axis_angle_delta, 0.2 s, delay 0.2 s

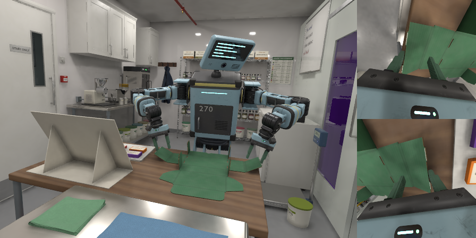R 502 -241 912, 1 30 -95, -1 -95 -30, 61. L 510 248 910, -1 -29 -96, 0 -96 29, 61. Base. Camera 1628 86 1280, -96 -21 -17, -22 97 4

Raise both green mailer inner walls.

right position: 0.0 2.5 1.2; rotation: -1.00 -0.01 -0.01 6.7; gripper: 6.0
left position: -0.1 -2.6 1.1; rotation: 1.00 -0.01 -0.05 6.7; gripper: 6.0
base: 0.0 0.0 0.0
